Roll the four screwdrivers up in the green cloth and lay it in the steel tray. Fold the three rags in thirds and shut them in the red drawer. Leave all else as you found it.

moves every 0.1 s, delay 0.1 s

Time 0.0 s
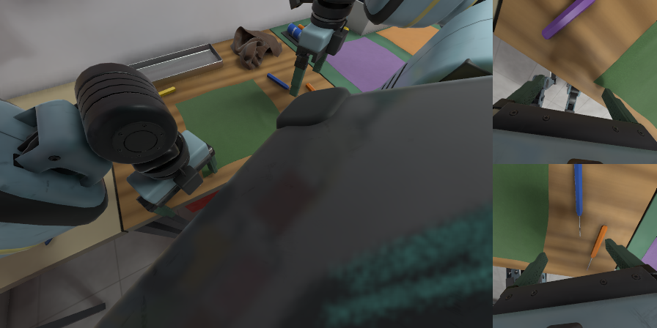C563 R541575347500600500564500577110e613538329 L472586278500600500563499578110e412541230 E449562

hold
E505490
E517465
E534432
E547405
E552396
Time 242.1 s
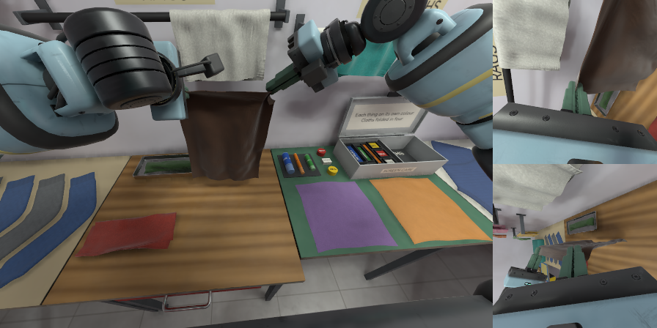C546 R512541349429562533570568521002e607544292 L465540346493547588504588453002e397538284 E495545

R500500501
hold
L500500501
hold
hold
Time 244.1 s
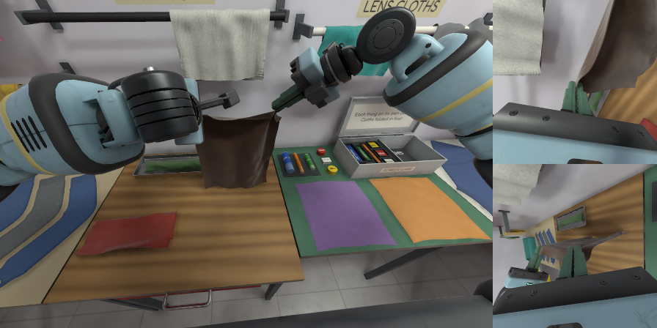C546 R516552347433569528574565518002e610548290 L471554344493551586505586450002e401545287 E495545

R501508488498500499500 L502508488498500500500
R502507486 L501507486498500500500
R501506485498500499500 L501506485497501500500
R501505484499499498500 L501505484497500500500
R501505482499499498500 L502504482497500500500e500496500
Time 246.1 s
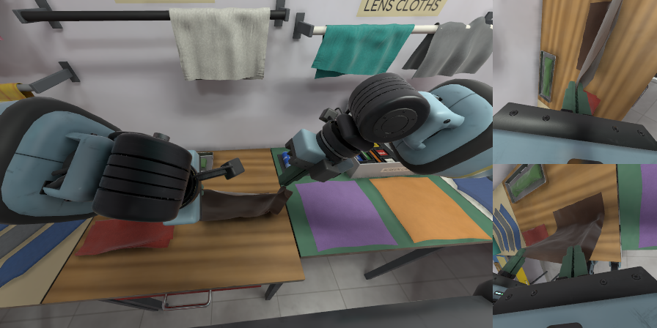C546 R519578307454588513589545510002e618551284 L474580305496585553507553416002e400535285 E495545

R502520480496499492500 L502520479488500499500
R502519481497500492500 L502519480488500499500
R502519481496500493500 L502519481488500499500
R501518482496500493500 L501518482488500499500
R501517482496499493500 L501517483489500499500
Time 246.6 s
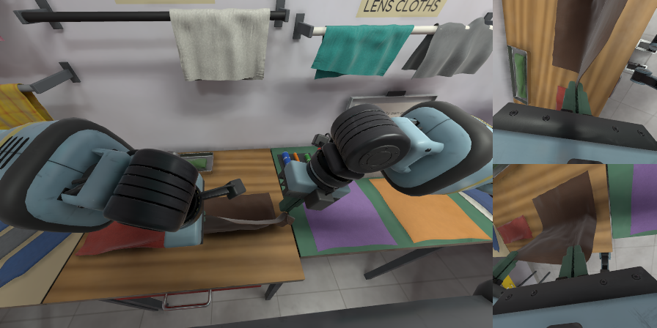C546 R520589296466594507594533508002e615553286 L475590294497594533508534406002e400542286 E495545

R501517483496499493500 L501517483489500499500
R501516484496500494500 L502516484490500499500
R501516485496500494500 L502516485490500499500
R502516485495499494500 L502516485490500499500
R501515485495499494500 L501515485490500499500
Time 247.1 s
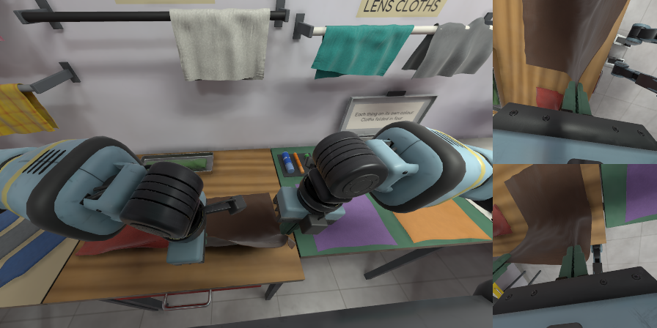C546 R521599287479598498597521507002e609557290 L476600284499599513508513401002e400550286 E495545

R501515486495500494500 L501515485490500499500
R501514487496500494500e492503505 L501514486491500499500
R501514487496499495500 L501514487491500499500
R501514487495499495500 L501514487491500499500
R501514488495500495500 L501514488491500499500
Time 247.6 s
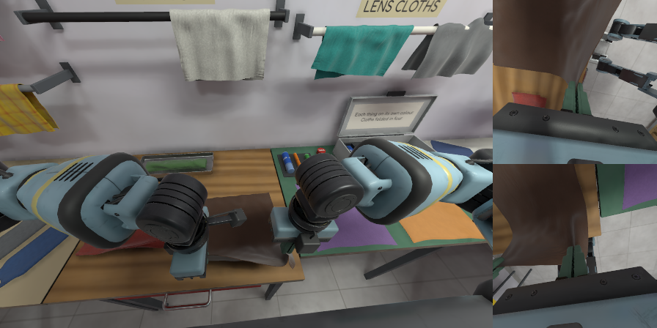C546 R521606280488599491599513507002e605559292 L476607278500600497508497400002e399556285 E495545

R501513489495500495500 L501513489491500499500
R501511490495499495500 L501512489492500499500
R501507493 L500507493495500500500
R500503498499500499500 L500502498498500500500
hold
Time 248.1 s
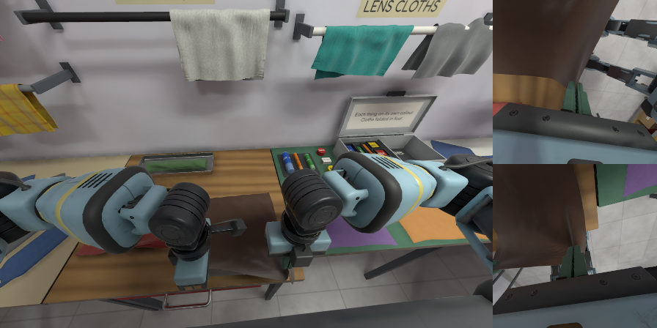C546 R522612274496598482600505507002e601563293 L476614272501599483508483402002e399562284 E495545

R500500500
hold
R499502502497500499500 L499502502
R498508506493500496500 L497506506499500500500
R496511510490499495500 L495509509498500500500e496500497
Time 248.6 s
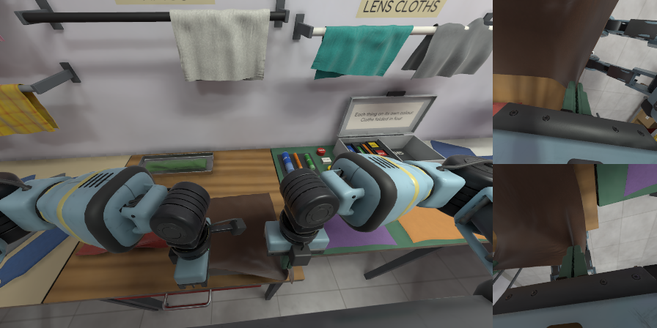C546 R521614276498597478600503507002e600564294 L476615273501598482508482402002e398562284 E495545

R495511512489499496500 L495509512497500500500
R496510514489500497500 L496507514496500500500
R497509516488500498500 L496507516496500500500
R496507519488500499500 L495506519495500499500
R495506521488500500500 L495505521494500499500
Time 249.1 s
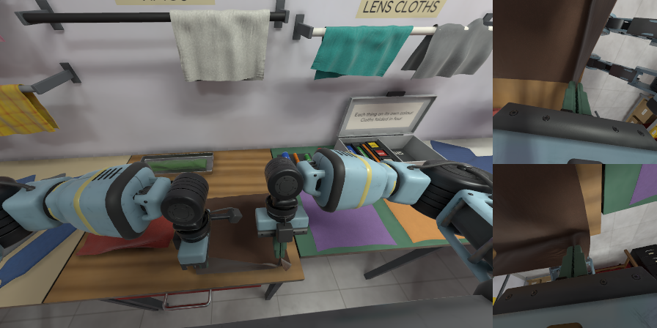C546 R519619284503590457600500507002e594568295 L474619281502597475508475403002e397564283 E495545

R496506522489500499500 L495505521494500499500
R497506522489500499500 L496505521493500500500
R497506521489500499500 L497506520493500500500
R497508519489500499500 L497508518494500500500
R497509518490500499500 L497509517494500499500
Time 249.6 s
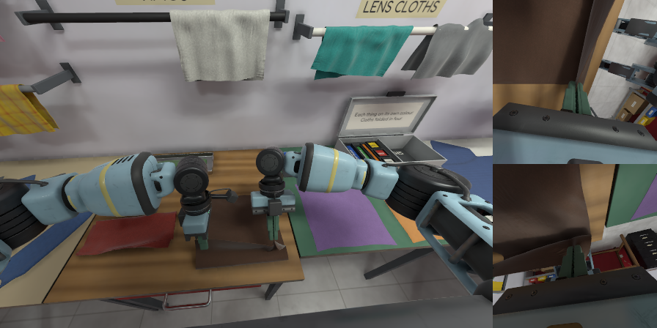C546 R517623295505579439600500507002e586571297 L472622292503593463508463407002e399566283 E495545

R498510517490500499500e480502505 L497509516493500499500
R498510516490500499500e479497506 L498510515493500500500
R499510515491500499500e478498505 L499510514494500500500
R499509513492500500500e479500503 L499509512496500500500
R499509511493500500500e479500502 L498509510496500500500
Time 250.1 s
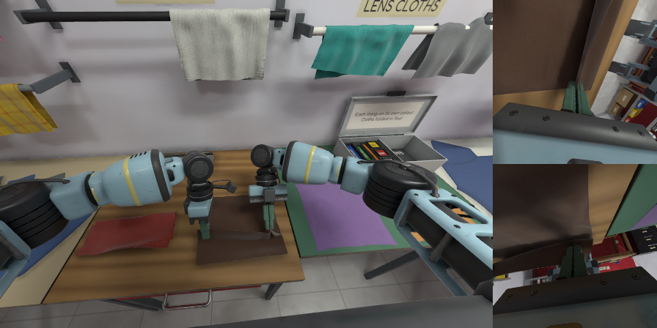C546 R516628303505566425600500507002e574572300 L471627300504588453507453412002e404569285 E495545

R499509510494500499500e478500502 L499509508496500499500
R499508509494500499500 L499509508496500499500
R500507507495500499500 L499509507497500500500
R500505505496500500500 L500506505498500500500
R500503504498500500510 L500503503500500500510
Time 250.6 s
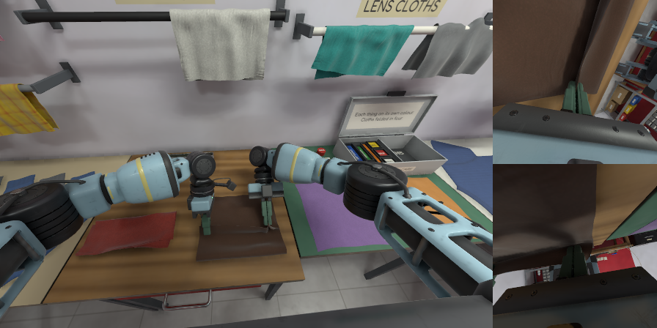C546 R516631307506559419600500507002e565573300 L471631304504585448507448415002e408571286 E495545

R500502503 L500501502503500501500
R499501503502500500500 L500500501505500501504
R499500503503500500500 L500499501507500501500
R500500503504500500500 L500499501509500500503e491492499
R500500503505500500500 L500500502509500500500
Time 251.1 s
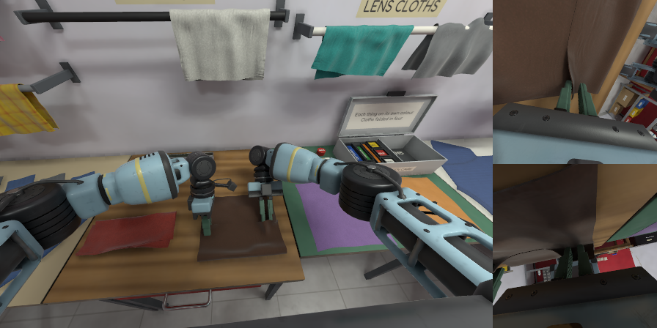C546 R515632309506561421600500507012e563573300 L471631305503590457507456410017e406569286 E495545

R500500505507500500500 L499501504509500501500
R500501507508500501503 L500501506509500501500
R500501507509500501500 L499501507509500501503
R499501507510500501500 L499501507510500501500
R499500507510500501497 L499501507511500501500
